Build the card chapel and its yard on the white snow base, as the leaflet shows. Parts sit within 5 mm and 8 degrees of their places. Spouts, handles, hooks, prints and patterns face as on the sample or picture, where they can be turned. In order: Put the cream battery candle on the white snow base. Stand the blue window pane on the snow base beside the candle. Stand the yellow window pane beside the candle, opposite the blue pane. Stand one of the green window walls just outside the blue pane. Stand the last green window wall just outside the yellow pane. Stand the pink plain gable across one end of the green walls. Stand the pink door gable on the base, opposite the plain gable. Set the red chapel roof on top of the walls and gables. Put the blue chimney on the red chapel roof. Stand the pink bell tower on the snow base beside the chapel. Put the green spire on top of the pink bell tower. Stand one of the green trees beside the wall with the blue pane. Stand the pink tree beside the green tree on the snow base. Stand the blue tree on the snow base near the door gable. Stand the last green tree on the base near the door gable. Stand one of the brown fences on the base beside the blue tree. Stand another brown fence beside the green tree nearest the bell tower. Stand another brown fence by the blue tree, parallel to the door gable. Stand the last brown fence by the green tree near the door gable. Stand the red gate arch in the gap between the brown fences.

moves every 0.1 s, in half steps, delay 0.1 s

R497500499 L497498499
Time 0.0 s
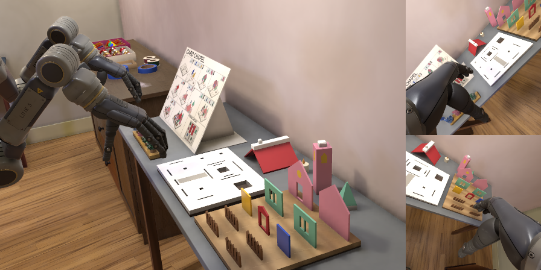C523 R456599476500600500599500512096t515488623i521606624m504606625r487607622l472604602e378602484 L431600569500600500401500488096t515512623i521394624m504394625r487393622l472396602e352598595

hold
R499498496i501500500r500489501l500498501
R499498496i502500500m501500500r500458494l502476507 L499498496
Ri502500500m502500500r502437467l506446496
Rm502500500r503449447l507439468
Rr502476456l505461455
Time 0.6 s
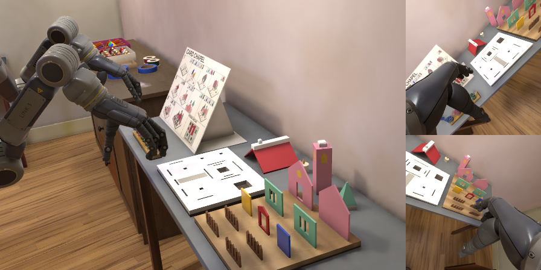C523 R456599476500600500599500512096t515488623i523605624m505606625r488563614l474577609e378602484 L431599569500600500401500487096t515512623i521394624m504394625r487393622l472396602e353598595

Rr501496479l501489465
Rl500501483
Rr500500498
Rr500501496l501500497
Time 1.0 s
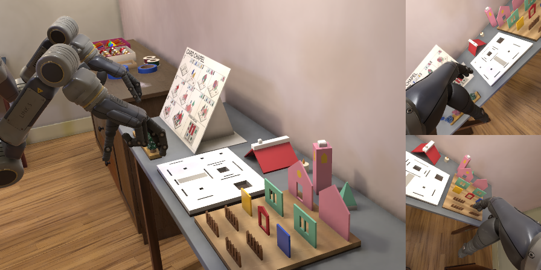C523 R456599476500600500599500512096t515488623i523606624m506606625r490539570l478539563e378602484 L431599569500600500401500487096t515512623i521394624m504394625r487393622l472396602e353598595

R501494497501500497500
R507488495502502495500r500500498e511500496
R512480493504502494500r500500499e518502491
R516474492505502492500e523500487
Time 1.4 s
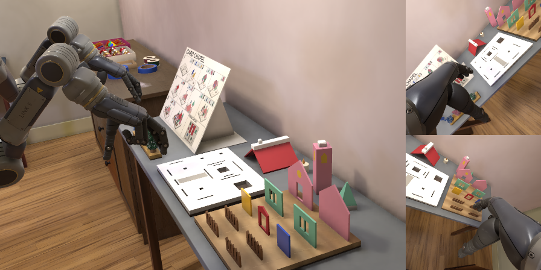C523 R457598476502600501599498512096t515488623i523606624m506606625r490540567l479539560e379602483 L431599569500600500401500487096t515512623i521394624m504394625r487393622l472396602e353598595

R522466490506502487500e529500485
R526460488507504485500e534502481
R527454486507504485500e538502475
R526450484506502483500e542500470
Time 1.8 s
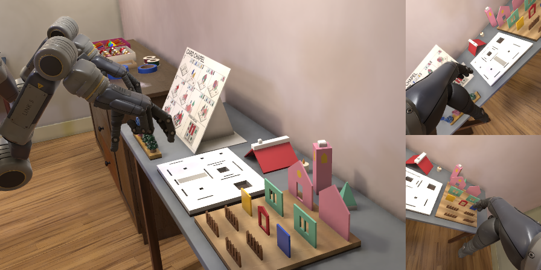C523 R462591474510599505599489510096t515488623i523606624m506606625r490540566l479539560e385602480 L431600569500600500401500487096t515512623i521394624m504394625r487393622l472396602e353598595

R527448481508502480500e544502463
R527446480508502480500e546502458
R524446478506502481500e546500451
R520448480504500482500e546500445
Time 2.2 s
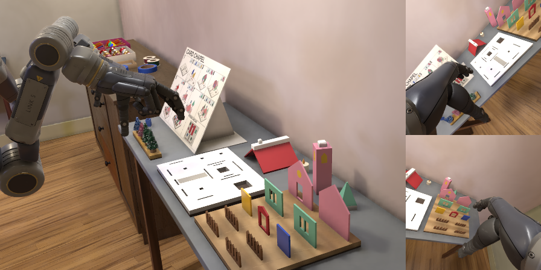C523 R469580471524597509597476507096t515488623i523606624m506606625r490540566l479539560e395603472 L431599569500600500401500487096t515512623i521394624m504394625r487393622l472396602e353598595

R516452479502498482500e543502437
R513458478501498485500e541502432
R511466477500498487500e535500427
R506476476497496491500e529500421
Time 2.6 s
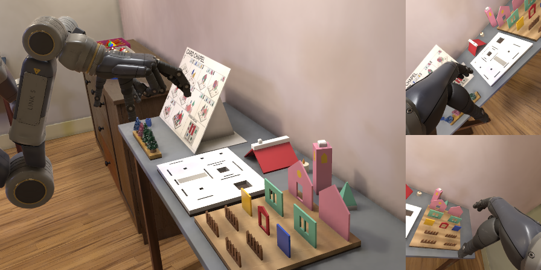C523 R474569467536593510593464507096t515488623i523606624m506606625r490540566l479539560e405603459 L431599569500600500401500487096t515512623i521394624m504394625r487393622l472396602e353598595

R501486478495496493500e523500417
R499498479495496498500e517502417
R496510478494496500500e510500416
R494520477493496505500e501500416
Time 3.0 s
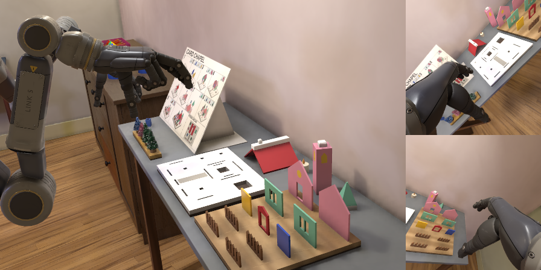C523 R475566463540591508591459511096t515488623i523606624m506606625r490540566l479539560e410602441 L431599569500600500401500487096t515512623i521394624m504394625r487393622l472396602e352598595

R488530474495498508500e495498417
R486538473494498513500e489498419
R481546473495498515500e483498425
R479550472495498517500e478498429
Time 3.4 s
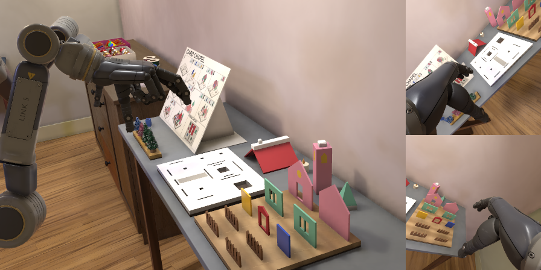C523 R473573457534594504593465515096t515488623i523606624m506606625r490540566l479539560e409602423 L431599569500600500401500487096t515512623i521394624m504394625r487393622l472396602e352598595

R476552470496500518500e476496434
R474552471496502518500e474494441
R473552474497502520500e474494446
R471550474499502520500e472496453
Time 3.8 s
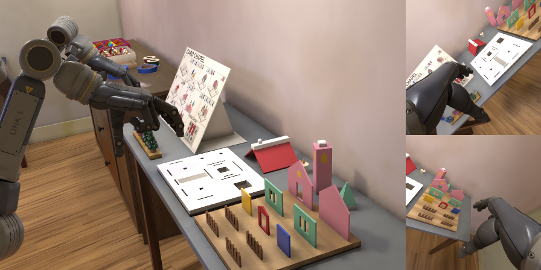C523 R468584451522598500596478516096t515488623i523606624m506606625r490540566l479539560e403602408 L431599569500600500401500487096t515512623i521394624m504394625r487393622l472396602e353598595

R472546476501502519500e473496461
R473540480500502517500e475496467
R476534481499504515500e479496472
R477528485500504513500e484498478
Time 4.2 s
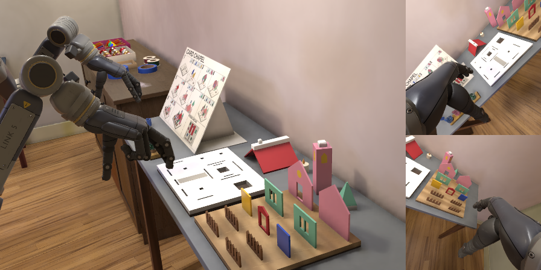C523 R462595446508600500599492514096t515488623i523606624m506606625r490540566l479539560e397601399 L431599569500600500401500487096t515512623i521394624m504394625r487393622l472396602e352598595

R481520490501502508500e487498483
R486514492500500506500e491498488
hold
hold
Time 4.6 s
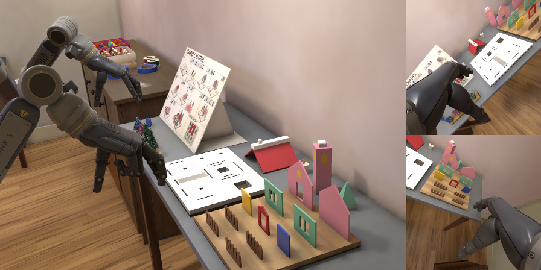C523 R458600444500600500599500513096t515488623i523606624m506606625r490540566l479539560e394601396 L431599569500600500401500487096t515512623i521394624m504394625r487393622l472396602e353598595

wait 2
R497500499
hold
R496498499
hold
R497498499
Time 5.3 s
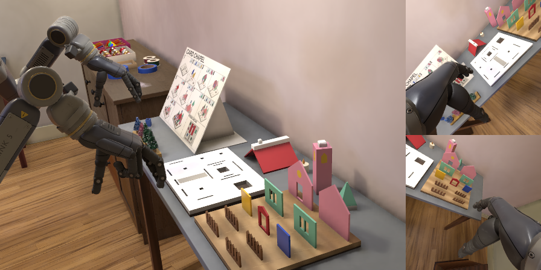C523 R457600444500600500599500513096t515488623i523606624m506606625r490540566l479539560e393601395 L431599569500600500401500487096t515512623i521394624m504394625r487393622l472396602e353598595

hold
hold
B503500501
B510501505
B520502509
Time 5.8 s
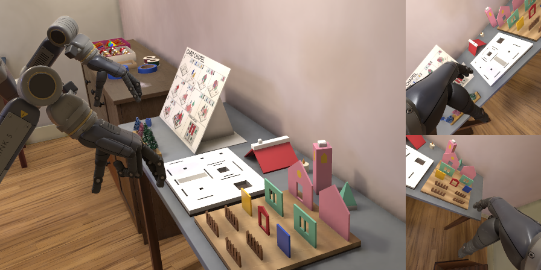C523 R458600444500600500599500513096t515488623i523606624m506606625r490540566l479539560e394601396 L431599569500600500401500487096t515512623i521394624m504394625r487393622l472396602e353598595

B529504513
B537505516
B544506520
B549506522
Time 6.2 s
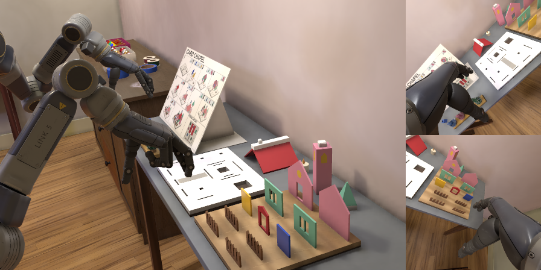C523 R473600453500600500598500517096t515488623i523606624m506606625r490540566l479539560e408601401 L441599577500600500401500483096t515512623i521394624m504394625r487393622l472396602e360598599

L498500501 B553507524
B556507525
B557508526
B556508526
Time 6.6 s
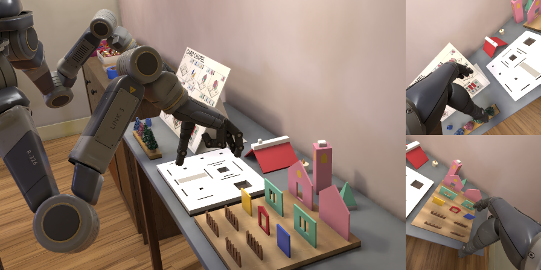C523 R498600470500600500597500525096t515488623i523606624m506606625r490540566l479539560e437601413 L457599591500600500403500476096t515512623i521394624m504394625r487393622l472396602e374598607

B554507525
B551506523
B546506521
B539505518
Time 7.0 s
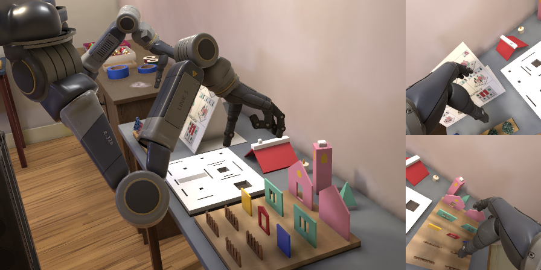C523 R522600489500600500595500532096t515488623i523606624m506606625r490540566l479539560e465601427 L472600606500600500405500468096t515512623i521394624m504394625r487393622l472396602e388598616

B532504515
B524503511
B515502507
hold
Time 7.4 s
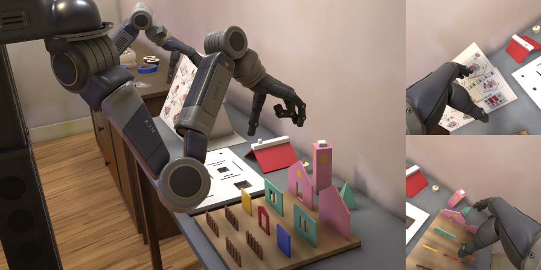C523 R534601500500600500593500536096t515488623i523606624m506606625r490540566l479539560e482601437 L479600616500600500407500465096t515512623i521394624m504394625r487393622l472396602e396598622

hold
hold
hold
hold
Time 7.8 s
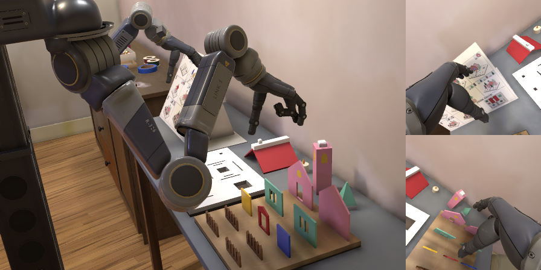C523 R534600500500600500593500536096t515488623i523606624m506606625r490540566l479539560e484601438 L478599615500600500407500464096t515512623i521394624m504394625r487393622l472396602e397598623

hold
hold
hold
hold
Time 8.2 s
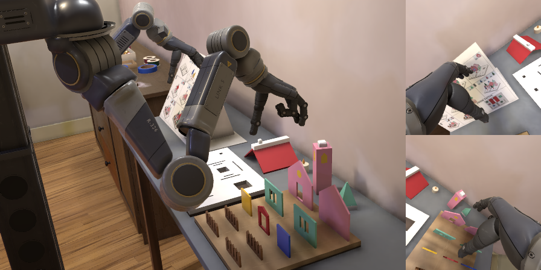C523 R535600500500600500593500536096t515488623i523606624m506606625r490540566l479539560e484601438 L479600616500600500407500464096t515512623i521394624m504394625r487393622l472396602e397598623

R503504509500502500500t500508501i500489501m500492500 L489500506500498500500
R511512524500506500500t500512501i500485501m500488500 L482500515500494500500
R519522546500512500500t500512501i501487500m500488500 L466502529500490500500
R529530566500516500500t500512500i501489500m500488500 L449502542500484500500
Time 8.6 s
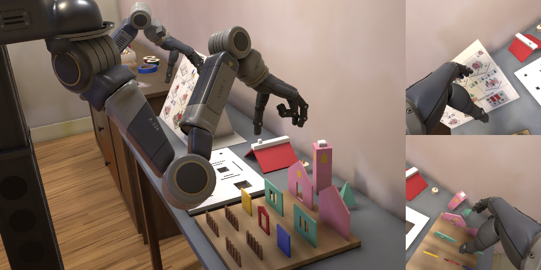C523 R536602504500600500594500533083t515497624i523593625m506597625r490540566l479539560e485601440 L477600618500600500408500462096t515512623i521394624m504394625r487393622l472396602e395599622

R533536579500520500500t500513500i500488500m500488500 L436502553500480500500
R538540586501522497500t500513500i500487500m500488500 L428502560500478500500e446512469
R539542590501522497500t500512500i500495500m500488500 L425504562500478500500e448510468
R539542588499524498500t500504500i500496500m500495500 L425504562500478500500e456510467
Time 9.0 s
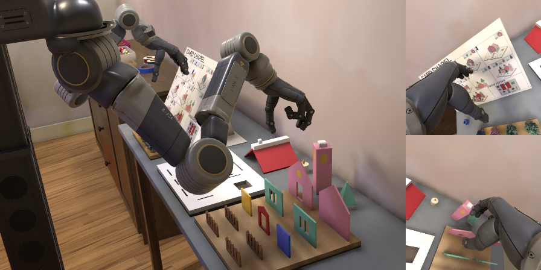C523 R545611522499600500598501518054t515512624i524579625m506583625r490540566l479539560e492599452 L463600631500600499415500448096t515512623i521394624m504394625r487393622l472396602e385602616

R541542587500524500500t500503500i500498500m500495500 L427504563501478502500e463508469
R541542587502522499500t500499500i500499500m500499500 L428502560501478502500e471506472
R540544586501522497500t500506499i500497499m500496499r500500499l500500499 L435502554501478502500e490514474
R538550582501522497500t500502500i500499500m500499500r500500499 L444500546502482499500e511522477
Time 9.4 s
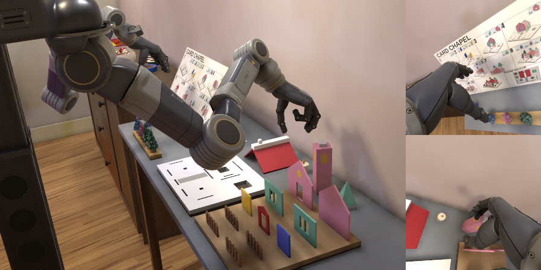C523 R554621541499600499600501501046t515516624i524577625m506577625r490540566l479539560e499595469 L447601644500600499425500434096t515512623i521394624m504394625r487393622l472396602e376604608

R530568564502516499500t500505500i500497500m500497500 L460500532502488499500e515518484
R520586542502512499500t500499500i500501500m500501500r500500501 L475500518501494502500e512510493
R509592520t500499500i500501500r500500501l500500501 L488498507501496502500
R504586505
